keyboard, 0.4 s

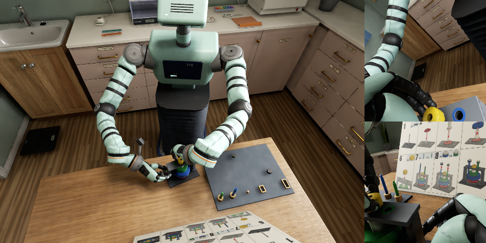R -50 710 335, 75 57 33, 40 0 -92, 4, tips 13 27 104, 13 51 105, 5 38 53. L 2 653 358, -1 100 1, 78 1 -63, 18, tips 13 -23 104, 21 -54 106, 5 -54 105. Base. Camera 772, 1 77 64, 100 -1 0

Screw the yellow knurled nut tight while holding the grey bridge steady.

R> a1 x4 L> a1 r1 e10 z2 thumb -1 15 4 index 1 -8 2 middle 0 -6 2
